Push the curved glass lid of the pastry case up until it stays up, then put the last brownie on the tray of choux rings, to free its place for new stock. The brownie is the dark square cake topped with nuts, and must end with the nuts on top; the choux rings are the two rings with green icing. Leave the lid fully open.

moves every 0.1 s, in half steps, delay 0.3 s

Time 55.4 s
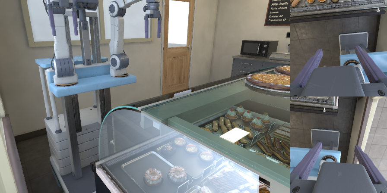C519 R415505472500600500421500439080e383469533 L512511549500600500421500439080e456469591

hold
R492500494 L493512489501500498500
R480500484 L484530472504500498497
R464500471 L470554448507500495500
R449500461 L459576426508500493500
R444500458 L449592413510500490500
R445500460 L443600408509500489496
R460500470 L439604410508500486500
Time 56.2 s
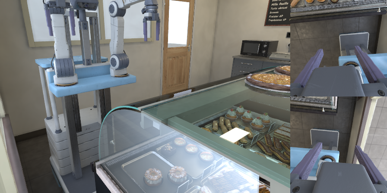C519 R411505470500600500421500439080e383469532 L509516544502600502421503439077e456469591

R475500483 L438606411507500485500
L434608413504502485500
L432608415503502484496
L432608419503502484500
L430610421501502483500
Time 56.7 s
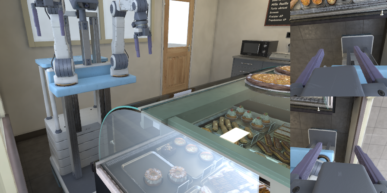C519 R403505464500600500421500439080e384469529 L498536526510599509421513440073e458469587

L429612425498502483500
L427614428497502482495
L426614430494504482500
L426614433494504482500
L425616434493504484500
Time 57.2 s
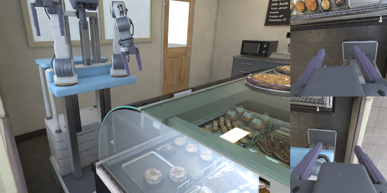C519 R403505463500600500421500439080e384469529 L485557511522597510423524441064e459471574

L425618437490506484496
L425620440488506483500
L424620444487506484500
L424622444486508486500
L426624445484508487495
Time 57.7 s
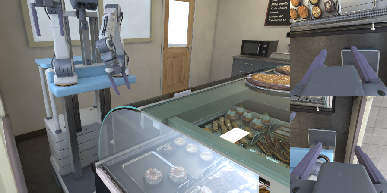C519 R403505463500600500421500439080e384469529 L471580498534594506425531442060e454477556

L429626448482510488500
L432630450480510487497
L442632451477510487500
L452636451477510487500
L474624456476510488500
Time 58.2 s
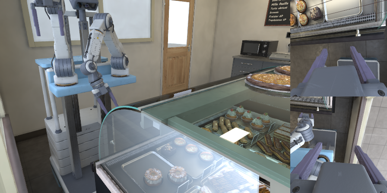C519 R403505463500600500421500439080e384469529 L457604487543590495425533443052e443490538

L498602465479508488500
L509570476483506492500
L510538488491502495497
L505516494
hold
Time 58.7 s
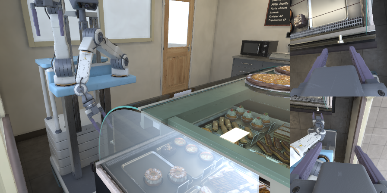C519 R403505463500600500421500439080e384469529 L450628478551584480425532443052e431509525

hold
hold
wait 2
L511514496500500500497
L520530491500500500495
L528544487
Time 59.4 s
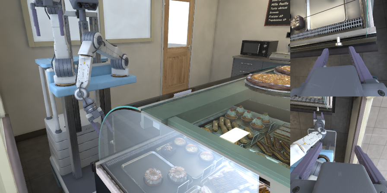C519 R403505463500600500421500439080e384469529 L451631477552583477425531442049e430513523

L528550487
L526544487
L522538489
L513526493
L508514496498502499497
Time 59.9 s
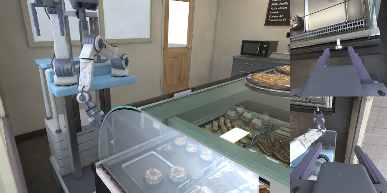C519 R403505463500600500421500439080e384469529 L455636475552583477425531442044e432518520

L503506500498500499497
L502500501500500500471
hold
hold
hold
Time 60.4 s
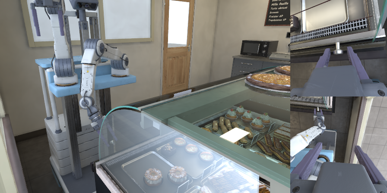C519 R403505463500600500421500439080e384469529 L458642474552582477425531442041e433522517

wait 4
L498498499
hold
hold
hold
L494484508502502501500
L485470519503502503500
L472444534508502506500
L460420550509504508500
L454400558511504509500
L450378562509506508500
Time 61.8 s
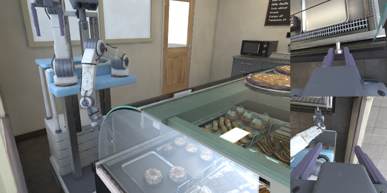C519 R403505463500600500421500439080e384469529 L457641475551583477424531442023e433521518

L451368561508506506500
L454364558506506505500
L459364551505508504500
L464366545505508504500
L467364541505508504500
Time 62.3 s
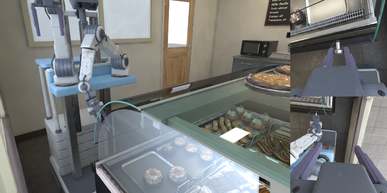C519 R403505463500600500421500439080e384469529 L449623485544588482421529447023e433502529

L470364535505508504500
L473362530505508504500
L477360525503508505500
L481358521503508505500
L483356517502506507500
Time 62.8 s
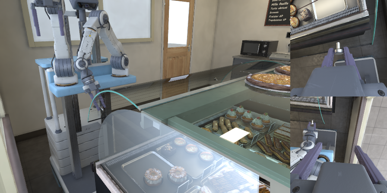C519 R403505463500600500421500439080e384469529 L442598495539591484417528452023e436484548

L488356511502506507500
L492356507502506507500
L496358502502506507500
L500358497499506507500
L503356493499506507500
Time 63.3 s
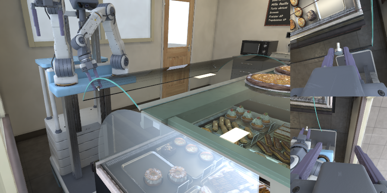C519 R403505463500600500421500439080e384469529 L438571500534593486413525457023e443474565

L506356487498506506500
L509356482495508506500
L513358477492508504500
L517360473491506505500
L521362468491506505500
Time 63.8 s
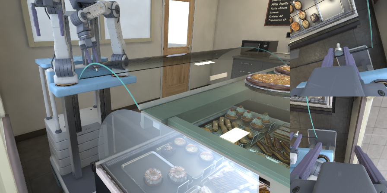C519 R403505463500600500421500439080e384469529 L438544500527595486410520460023e449471575

L523366465491506505500
L526372462489506504500
L526384462487506503500
L524398463489504501500
L521418468490504502500
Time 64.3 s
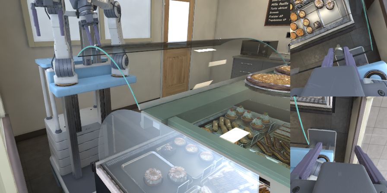C519 R403505463500600500421500439080e384469529 L441517495523596481408514463023e450471575

L516438474492504501500
L508460483
L503488490497502500522
hold
hold
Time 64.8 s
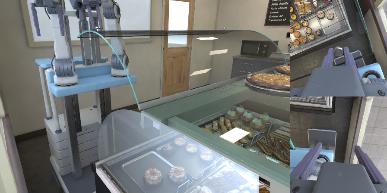C519 R403505463500600500421500439080e384469529 L446498488520594474407510465023e450473567

hold
hold
hold
hold
hold
L489480517
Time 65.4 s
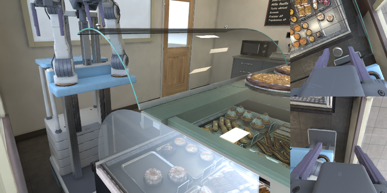C519 R403505463500600500421500439080e384469529 L447497487519594473406509466045e449473566

L475462534500502500503
L453458565505514507500
L439474589511526512503
L432512607522532515500
L433548613533532514500
L439582605542530508500
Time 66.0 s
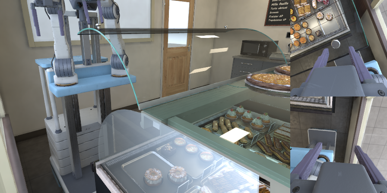C519 R403505463500600500421500439080e384469529 L442492493517595473405508469051e449473567

L448604594546528504504
L459622580548526498500
L465632566549524496500
L471640551547524492500
L476644537547524489503
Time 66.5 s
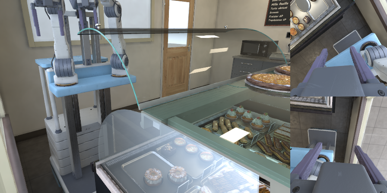C519 R403505463500600500421500439080e384469529 L430504512507599493401507491055e451470579

L481646523545524485500
L487648510545524482500
L493648499542524480500
L499648489540526479503
L506646479538526479500
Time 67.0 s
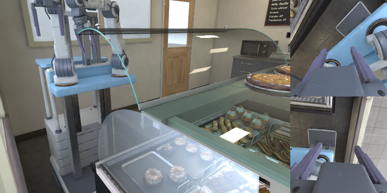C519 R403505463500600500421500439080e384469529 L425531521516596522401514510058e448471574

L511646470536526480500
L518644465535526482500
L523644462533526485503
L531642458530526485500
L538640456528526487500
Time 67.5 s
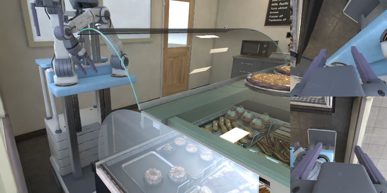C519 R403505463500600500421500439080e384469529 L425560518534584543408522532061e437480554

L543638453526524490500
L552636452523524493503
L561632449521522496500
L571626447520520501500
L582620446516518505500
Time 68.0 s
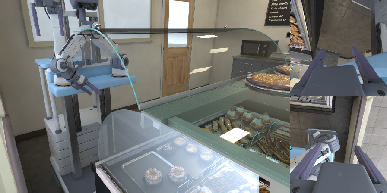C519 R403505463500600500421500439080e384469529 L432587509549570552417521551067e427500533

L591612445514516511503
L604600445509512518500
L614590445504510524500
L622576447500508528500
L628564449495506532503
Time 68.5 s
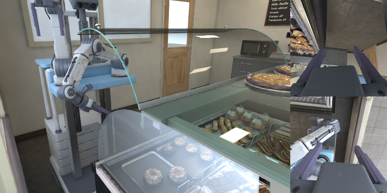C519 R403505463500600500421500439080e384469529 L447611499555564554424512563070e429521519

L634552451490504535500
L639544455484502539500
L642536460480502541500
L643530466476502542503
L643526472470502540500
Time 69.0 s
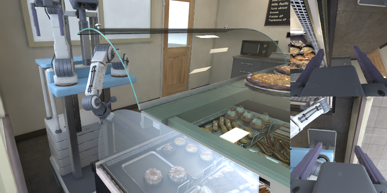C519 R403505463500600500421500439080e384469529 L471625489543575551425497566073e446530512

L645524476467502538500
L646524481464502535500
L645526489460502534503
L641530498455502530500
L636534504454500525500
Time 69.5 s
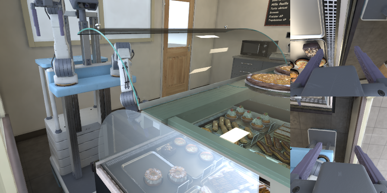C519 R403505463500600500421500439080e384469529 L498631482520591536428489568076e471526514

L622534508457500519500
L602534510463500511500
L568524508474500507500
hold
hold
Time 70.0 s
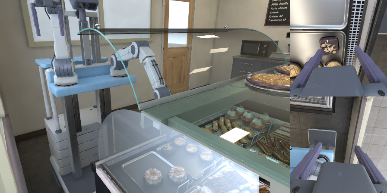C519 R403505463500600500421500439080e384469529 L525637482502600509430495571079e494525523

hold
hold
hold
hold
hold
hold
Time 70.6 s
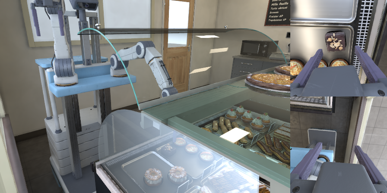C519 R403505463500600500421500439080e384469529 L531639483500600500430500571079e501525527

hold
L505522494
L508544486
L510572485
L509586489
L505588494
L501580498
L500554500
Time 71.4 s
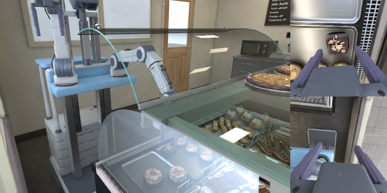C519 R403505463500600500421500439080e384469529 L532646481500600500430499571079e501531526

L500530500
hold
hold
hold
L500500500500500500478
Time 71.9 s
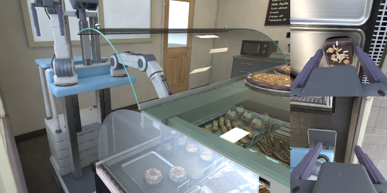C519 R403505463500600500421500439080e384469529 L533658481500600500430500571079e503543524

hold
hold
hold
L499496502
L500482500
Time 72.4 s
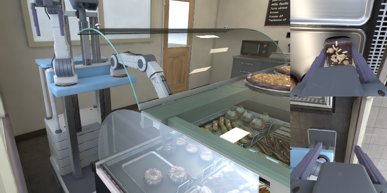C519 R403505463500600500421500439080e384469529 L533659481500600500430500571057e503544524

L500462500
L500436500
L500422500
L500434500
hold
hold
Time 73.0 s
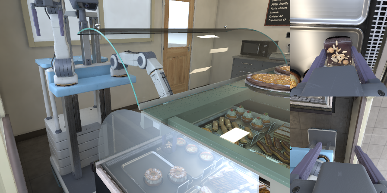C519 R403505463500600500421500439080e384469529 L533653481500600500430500571057e502540524

hold
hold
hold
L483500483500502500500
L464500466500504500500
L438500440500508500500
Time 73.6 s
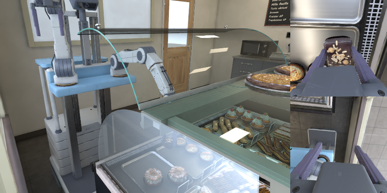C519 R403505463500600500421500439080e384469529 L533646481500600500430500571057e502533525

L421500423500512500500
L411500413500512500500
L408500410500514500500
L416512417500512500500
L428528430500512500500
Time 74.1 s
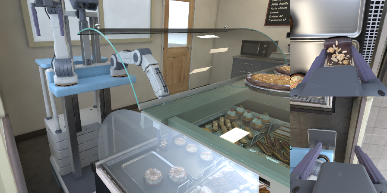C519 R403505463500600500421500439080e384469529 L524646472500600500433500574057e497535521

L451546453
L472558475
L489556491
L497550497
L498532499
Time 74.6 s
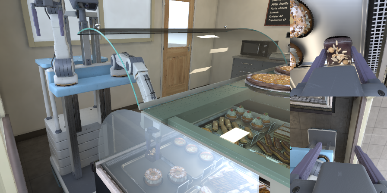C519 R403505463500600500421500439080e384469529 L509651458500600501439499579057e487546515

L500518500
hold
hold
hold
hold
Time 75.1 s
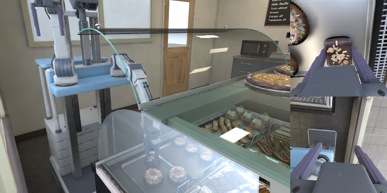C519 R403505463500600500421500439080e384469529 L508658457500600501439499579057e486555514

hold
hold
L502500501
hold
hold
L502500501500500500521
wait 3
L500486500
L498462499
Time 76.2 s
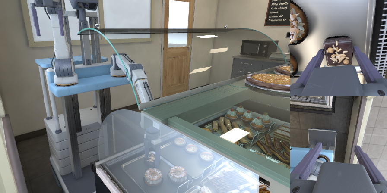C519 R403505463500600500421500439080e384469529 L509659457500600501439499579078e486555514

L498430499
L497400503
L494380508
L490368512500500500500
L490388512
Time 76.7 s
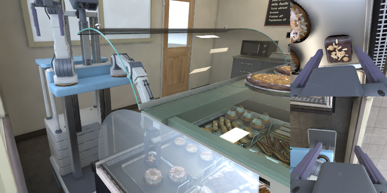C519 R403505463500600500421500439080e384469529 L509654457500600500439500579078e486550514

L492426509
hold
hold
hold
hold
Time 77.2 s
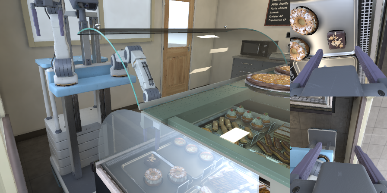C519 R403505464500600500421500439080e384469529 L507633459500600500439500579078e485530517

hold
hold
hold
hold
hold
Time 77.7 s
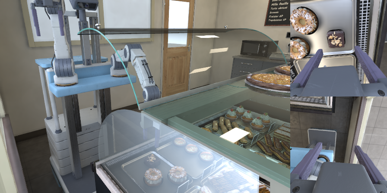C519 R403505463500600500421500439080e384469529 L507631459500600500439500579078e485529517

hold
hold
hold
hold
hold
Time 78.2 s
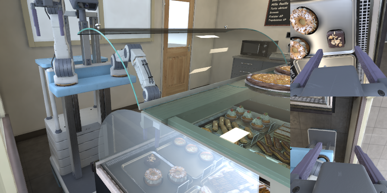C519 R403505463500600500421500439080e384469529 L507631459500600500439500579078e485529517

done
